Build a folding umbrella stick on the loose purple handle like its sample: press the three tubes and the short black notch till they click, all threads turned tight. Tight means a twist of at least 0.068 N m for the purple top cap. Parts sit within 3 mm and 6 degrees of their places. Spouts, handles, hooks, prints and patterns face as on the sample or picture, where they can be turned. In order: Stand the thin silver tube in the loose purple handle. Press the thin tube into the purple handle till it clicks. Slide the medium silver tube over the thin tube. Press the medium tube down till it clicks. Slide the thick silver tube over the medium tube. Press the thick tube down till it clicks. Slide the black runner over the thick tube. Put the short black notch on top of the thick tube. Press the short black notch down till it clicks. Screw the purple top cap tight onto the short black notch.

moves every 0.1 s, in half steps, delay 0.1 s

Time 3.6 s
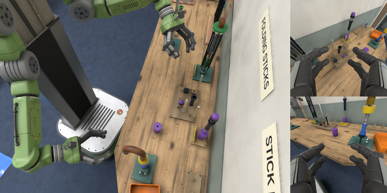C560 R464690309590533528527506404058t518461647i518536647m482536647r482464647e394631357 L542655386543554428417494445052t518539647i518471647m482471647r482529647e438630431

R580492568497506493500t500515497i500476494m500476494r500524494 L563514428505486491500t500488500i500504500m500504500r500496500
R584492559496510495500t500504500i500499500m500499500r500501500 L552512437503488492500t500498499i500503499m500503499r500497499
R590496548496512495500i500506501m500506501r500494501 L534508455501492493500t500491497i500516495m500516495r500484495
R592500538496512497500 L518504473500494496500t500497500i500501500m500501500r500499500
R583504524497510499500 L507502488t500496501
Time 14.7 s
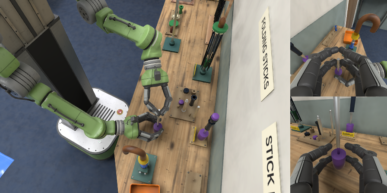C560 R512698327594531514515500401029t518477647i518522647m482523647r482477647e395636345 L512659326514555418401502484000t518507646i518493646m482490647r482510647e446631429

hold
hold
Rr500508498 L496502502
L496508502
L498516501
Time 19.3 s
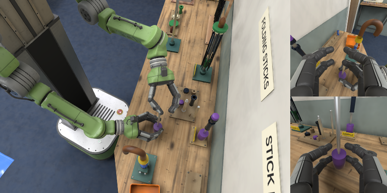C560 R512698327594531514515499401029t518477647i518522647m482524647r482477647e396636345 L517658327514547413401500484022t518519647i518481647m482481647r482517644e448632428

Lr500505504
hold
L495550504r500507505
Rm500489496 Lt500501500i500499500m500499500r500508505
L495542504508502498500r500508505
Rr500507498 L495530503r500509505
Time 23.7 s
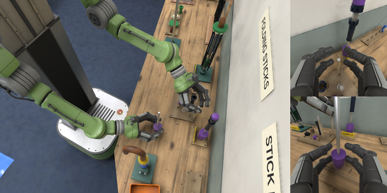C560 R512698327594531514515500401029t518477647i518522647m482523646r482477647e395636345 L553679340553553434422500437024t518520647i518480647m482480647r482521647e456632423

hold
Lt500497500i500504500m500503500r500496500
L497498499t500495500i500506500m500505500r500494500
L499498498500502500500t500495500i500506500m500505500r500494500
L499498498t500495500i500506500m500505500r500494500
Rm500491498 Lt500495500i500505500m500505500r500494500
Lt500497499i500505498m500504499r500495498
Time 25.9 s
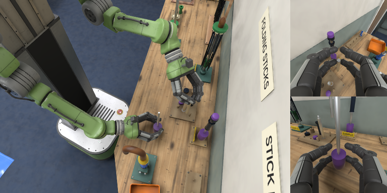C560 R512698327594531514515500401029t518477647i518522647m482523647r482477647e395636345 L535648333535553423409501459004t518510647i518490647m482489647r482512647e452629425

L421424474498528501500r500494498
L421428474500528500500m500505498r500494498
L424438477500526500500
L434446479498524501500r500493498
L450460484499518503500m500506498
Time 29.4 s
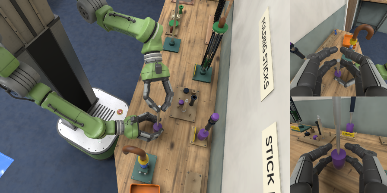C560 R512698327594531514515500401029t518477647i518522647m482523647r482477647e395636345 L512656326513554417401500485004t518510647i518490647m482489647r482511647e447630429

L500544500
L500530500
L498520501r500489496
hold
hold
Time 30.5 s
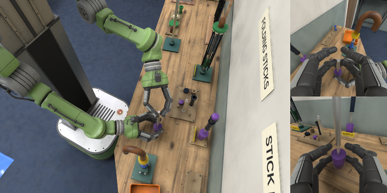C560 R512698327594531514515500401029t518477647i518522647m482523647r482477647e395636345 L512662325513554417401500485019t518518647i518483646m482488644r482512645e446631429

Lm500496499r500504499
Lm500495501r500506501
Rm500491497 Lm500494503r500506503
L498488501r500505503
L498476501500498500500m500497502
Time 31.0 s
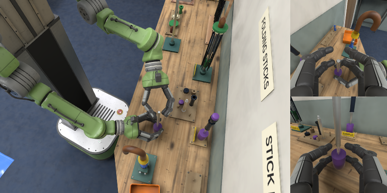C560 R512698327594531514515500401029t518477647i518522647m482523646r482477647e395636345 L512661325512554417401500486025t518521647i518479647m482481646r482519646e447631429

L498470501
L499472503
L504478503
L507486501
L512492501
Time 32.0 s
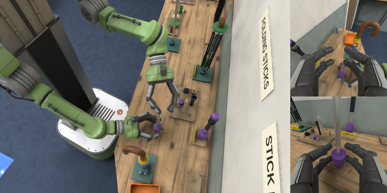C560 R512698327594531514515500401029t518477647i518522647m482523647r482477646e395636345 L517655326513554417401500485025t518521647i518479647m482480646r482520647e450630426

L501508502
L498512501
L498518501
L497524504
L496530506
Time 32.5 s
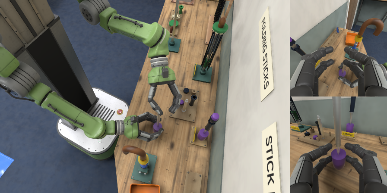C560 R512698327594531514515500401029t518477647i518522647m482523647r482477646e395635345 L517657326513553416401500485025t518521647i518479647m482480646r482520646e450630426

L496534506
Rm500490497 L495536504
Rr500509498 Lr500502502
Lr500503502
Lr500504503
Rm500490496 L498534505t500501500i500499500m500499500r500505503
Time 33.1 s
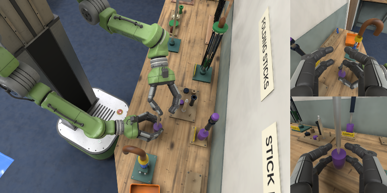C560 R512698327594531514515500401029t518477647i518522647m482523647r482477647e396636345 L517658326513552416401500485026t518521647i518479647m482480646r482519645e450631427

L497524504
L497512504r500505503
L498496501r500505503
L500480500r500505503
L500474500501500497500
L501478502r500499499
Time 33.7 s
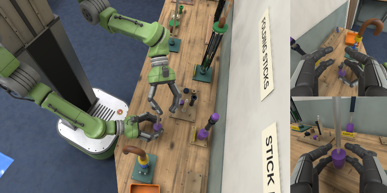C560 R512699327594531514515500401029t518477647i518522647m482523646r482477647e395636345 L518655326513554417401500485027t518522647i518479647m482479647r482524649e450630426

L500488504499498498500r500497498
Rm500490498 L501490506
L506494513500496500500
L511496519503492501500
L513498523503490501500
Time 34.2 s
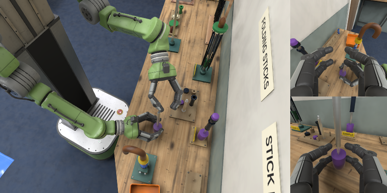C560 R512698327594531514515500401029t518477647i518522647m482523646r482477647e395636345 L519652329516555418402500481027t518522647i518479647m482479647r482522647e449630427

L515500526500490500500
Rr500509497 L519508531501488502500
L526520536503482501500
L535538545505474502500
L540556552505470502500
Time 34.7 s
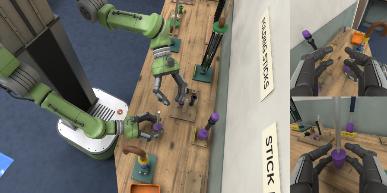C560 R512698327594531514515500401029t518477647i518522647m482523646r482477646e395636345 L525655336525556421405500470027t518522647i518479647m482479647r482522647e446630430

L544568554505466502500
L545574552505466502500
L540570547505468502500
L534562539504472503500
L522542527503480501500
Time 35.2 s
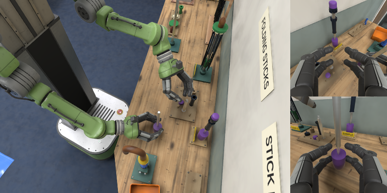C560 R512698327594531514515500401029t518477647i518522647m482523646r482477646e395636345 L538675350545561435418499442027t518522647i518479647m482479647r482522647e444632431

L512524516502488499500
Rm500490498 L506510508502494499500
L502504504
hold
hold
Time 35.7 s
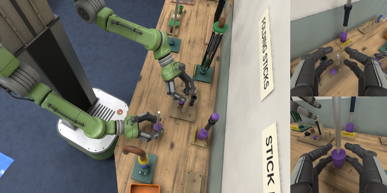C560 R512698327594531514515500401029t518477647i518522647m482523647r482477646e395636345 L540678353549561438422500438027t518522647i518479647m482479647r482522647e444632431

L503504496
L505510493500498500500
L510518489
L513524485
Rr500510498 L514518487
L507514492
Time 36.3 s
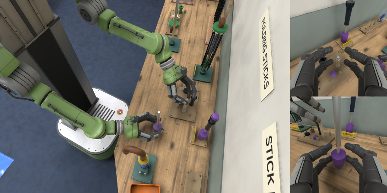C560 R512698327594531514515500401029t518477647i518522647m482523647r482477646e395636345 L543683350549561438422500437027t518522647i518479647m482479647r482522647e448632429

L503506496
hold
hold
Lt500497500i500503500m500503500r500497500
L500498500500502500500t500492500i500505500m500505500r500495500
Rm500491497 Lt500495500i500505500r500495500
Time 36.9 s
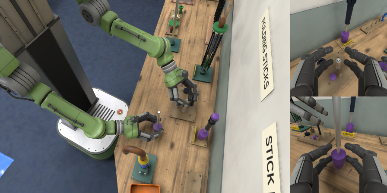C560 R512698327594531514515500401029t518477647i518522647m482523647r482477647e395636345 L543684349549561438422500438022t518518647i518481647m482481647r482519647e448633428

Lt500495500i500505500m500505500r500495500
Rr500510497 Lt500496500i500505500m500505500r500495500
Lt500499500i500502500m500502500r500498500
Lt500496499i500506498m500506498r500493498
Lt500491497i500513495m500513495r500487495
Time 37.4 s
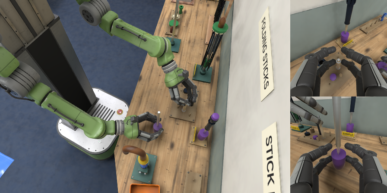C560 R512698327594531514515500401029t518477647i518522647m482523646r482477647e395636345 L543684349549562438422500438011t518513647i518486647m482486647r482514647e449633428

Lt500487494i500519491m500519491r500480491
L498498501t500490495
L498488501t500505502i500494503m500501501r500499501
L498476501500498500500i500493504
L494464496500500500500t500505502
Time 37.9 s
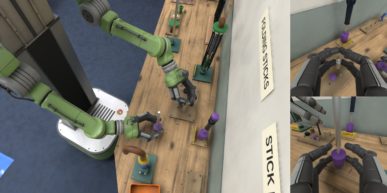C560 R512698327594531514515500401029t518477647i518522647m482523646r482477647e395636345 L543681349549562438422500438003t518510646i518491645m482487647r482513647e448632428

L487456491500504500500t500502501
L477446484500512500500i500499500r500497499
L466436476500518500500m500503499
Rr500509497e502498499 L458424467500522500500r500497498e498498501
L450414462500526500500m500504499r500496498
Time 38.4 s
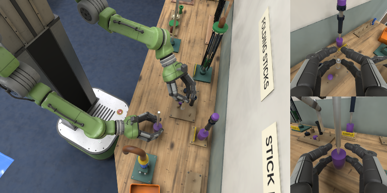C560 R512698327594531514515500401029t518477647i518522647m482523646r482477647e395635345 L538669345543562434416500445008t518512647i518488647m482487648r482513648e447631429

L450410460500528500500
L447410459500528500500m500505498
L447410459500528500500
L447414459500528500500r500496498
L451424464499526503500m500505498r500495498
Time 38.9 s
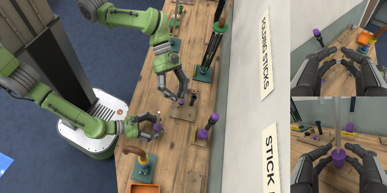C560 R512698327594531514515500401029t518477647i518522647m482523646r482477646e395635345 L522643333525562425405501469008t518512647i518488646m482487647r482513647e450627426

L457436465499524503500
L468458475500516500500m500505498
L476476483500510500500r500494498
L483488488498506501500
L488496493498506501500m500506498
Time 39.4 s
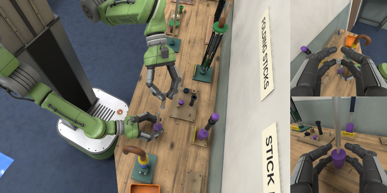C560 R512698327594531514515500401029t518477647i518522647m482523646r482477646e395635345 L514633327515562423402500481008t518512647i518488646m482487647r482513647e453625423

Rm500491498 L490502494
Rr500510498 L490506494500504500500r500493498
L491510495
L494512496m500506497
L496514500m500507497r500493498
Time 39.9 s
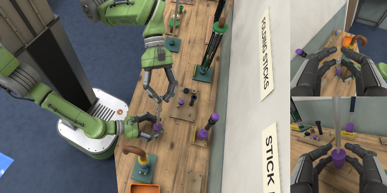C560 R512698327594531514515500401029t518477647i518522647m482523647r482477647e395635345 L512635325512562422401500484008t518512647i518488646m482487647r482513647e452625423

L498512501
L498508501
Lr500492497
hold
Lm500507497
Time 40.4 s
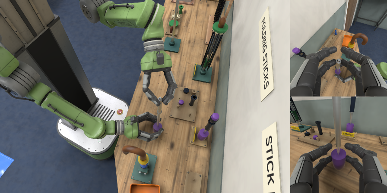C560 R512698327594531514515500401029t518477647i518522647m482523647r482477647e395635345 L512637325512562422401500484008t518512647i518488646m482487647r482513647e452626423

Lm500508497
Rr500510497 Lr500492497
L499500503r500491497
L499502503
L498504505r500491496
L497506504
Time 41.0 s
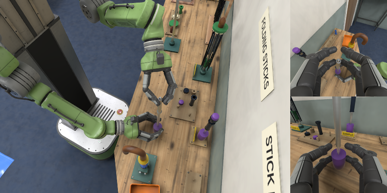C560 R512698327594531514515500401029t518477647i518522647m482523647r482477647e395635345 L512638325512561422401500484008t518512647i518488646m482487647r482512647e452626424

L499508503m500509497
L498510501
L498508501
L498506501r500491497
hold
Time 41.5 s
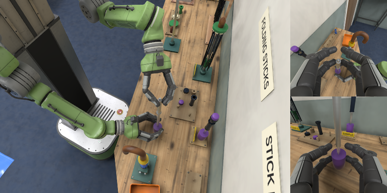C560 R512698327594531514515500401029t518477647i518522647m482523647r482477647e395635345 L512640326512562422401500484008t518512647i518488646m482487647r482512647e451626424

Rm500490498 Lm500510497
Rr500509497
Lr500490496
hold
Lm500510496
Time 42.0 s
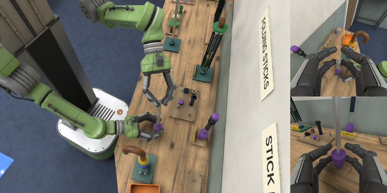C560 R512698327594531514515500401029t518477647i518522647m482523647r482477646e395635345 L512640325512562422401500484008t518512647i518488646m482488647r482512647e451626424

L498506501
L498516501
L498530501
L500544500503500501500m500511496r500489496
L500554500
Rm500491497 L500558500
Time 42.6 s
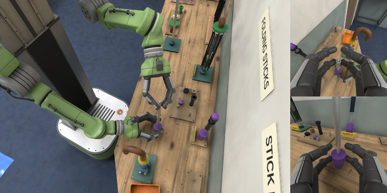C560 R512698327594531514515500401029t518477647i518522647m482523647r482477646e395635345 L512648325512562423401500484008t518512647i518488646m482488647r482512647e450628425

L499556503
Rr500510497 L499546503m500511495r500489495
L498532501
Rr500510498 L498520501
Lr500488495
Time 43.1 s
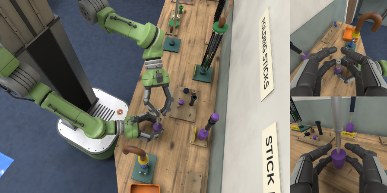C560 R512698327594531514515500401029t518477647i518522647m482523646r482477646e395635345 L512660325512562423401500484008t518512647i518488646m482488647r482512647e449630426

Rm500491498
hold
hold
L500498500501502502500t500505500i500494500m500505496r500494496
Lt500510500i500490500m500499497r500500497
L500500500500502500500m500498497r500502497
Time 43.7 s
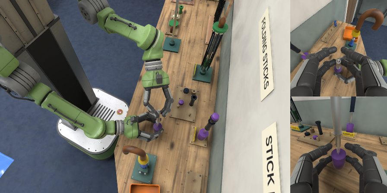C560 R512698327594531514515500401029t518477647i518522647m482523647r482477647e395635345 L512660325511563423401499485013t518515647i518486646m482487646r482512646e449629426

Rr500510497 Lm500497498r500504498
Lm500496499r500504499
L499496503m500494502r500506502
L497488504496498500500m500494503r500506503
L497480504490498498500
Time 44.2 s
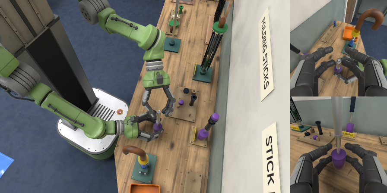C560 R512698327594531514515500401029t518477647i518522647m482523647r482477647e395635345 L512660325511562422401499485028t518522647i518479647m482480645r482520645e449630426

L497470504485498496500
L498464505482498495500
L500472504486500498500
L504482503490500498500
L507488501
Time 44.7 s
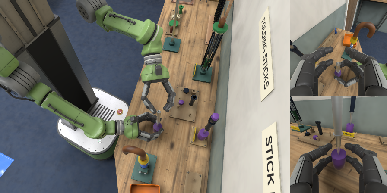C560 R512698327594531514515500401029t518477647i518522647m482523647r482477647e395635345 L512653326513552416401500484028t518522647i518479647m482479646r482521646e446630429

L510492502497500499500
Rm500491497 L514496502
L520498504
L519500502
L512502503
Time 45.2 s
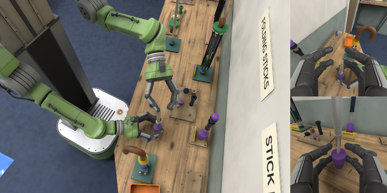C560 R512698327594531514515500401029t518477647i518522647m482523646r482477647e395635345 L517652326513551415401500484028t518522647i518478647m482479646r482521646e448630427

L505502502
L503504501
L501510502
L499516503
L497520504
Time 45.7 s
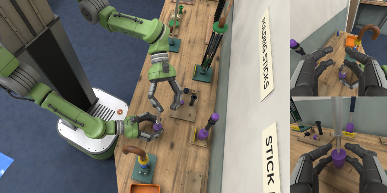C560 R512698327594531514515500401029t518477647i518522647m482523646r482477647e395635345 L518653327513551415401500484028t518522647i518478647m482479646r482521646e449630427

L497524504
L495530504500500500500
L495534504
Rm500490498 L495534504r500503502
hold
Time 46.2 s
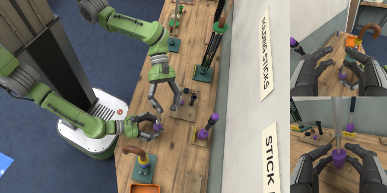C560 R512698327594531514515500401029t518477647i518522647m482524647r482477647e396635345 L518655327514548414401499484028t518522647i518478647m482479646r482520645e449630427

Rr500509497 Lr500504503
hold
Lt500503500i500497500m500497500r500508504
L496524502t500505500i500495500m500495500r500511504
Rm500489497 L496512502t500504500r500512504
L497496499r500511503
L496480497r500510502
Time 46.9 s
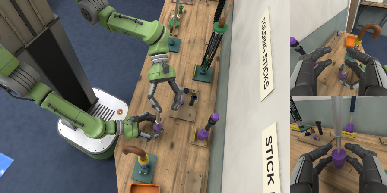C560 R512698327594531514515500401029t518477647i518522647m482523647r482477646e395635345 L518654327513550414401499484037t518526647i518474647m482474646r482527648e449630427

Rr500509498 L499474498
Rr500509498 L501478502r500499499
L502486504r500495498
Rm500490497 L503490505500498500500r500494498
L507494510500496500500
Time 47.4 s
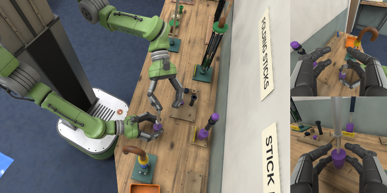C560 R512698327594531514515500401029t518477647i518522647m482523647r482477646e395635345 L518649327514550415401500483037t518526647i518474647m482474646r482528647e449629427

L511498513502494499500
L511500513502494499500
L511502514501494502500
L521514525503488501500
L533528535504482503500
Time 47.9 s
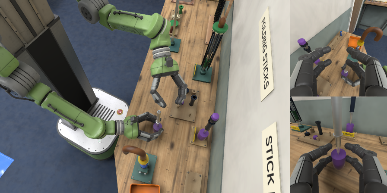C560 R512698327594531514515500401029t518477647i518522647m482523647r482477646e395635345 L522651331519552417403499477037t518526647i518474647m482474646r482527647e448629428

L545544547505476502500
L553556554505470502500
L556564560508466503500
L556566560508466503500
L557566559508466503500
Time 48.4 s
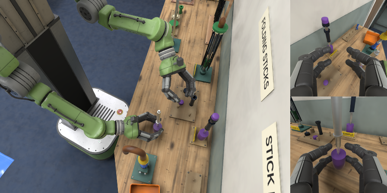C560 R512698327594531514515500401029t518477647i518522647m482523647r482477646e395635345 L538667347540557429413499450037t518526647i518474647m482474646r482527647e446631430

L556566557508466503500
L550562553507468501500
L541550544505474502500
Rr500510498 L529534533503482501500
Rm500491497 L519520520503488501500
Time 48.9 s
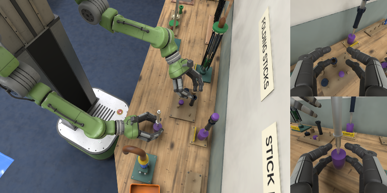C560 R512698327594531514515500401029t518477647i518522647m482523647r482477647e395635345 L550680358553561441426499433037t518526647i518474647m482474646r482527647e448632429

L507510510
L504502503
hold
hold
hold
L499504498
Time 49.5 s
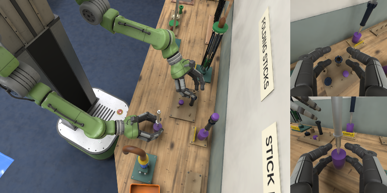C560 R512698327594531514515500401029t518477647i518522647m482523646r482477647e395635345 L551681359554562443427500431037t518526647i518474647m482474646r482527647e449632429

L502512495
L507522492500498500500
L508528489
L506524490
L505514493
